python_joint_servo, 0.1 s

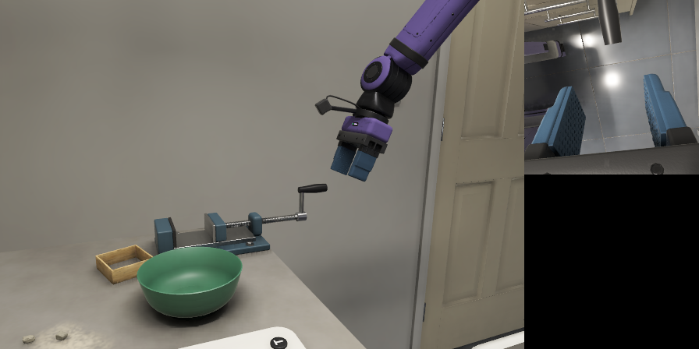R joints 10 34 33 117 9 27 -81, 742 147 1034, 0 39 -92, 100 0 0, 54. Camera 129 556 1176, 92 -34 -21, -34 -94 0
arm.servo_j([0.179, 0.597, 0.571, 2.041, 0.163, 0.464, -1.421])
arm.gripper.move(0.054)

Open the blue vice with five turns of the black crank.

arm.servo_j([0.250, 0.697, 0.682, 2.027, 0.224, 0.395, -1.488])
arm.gripper.move(0.044)
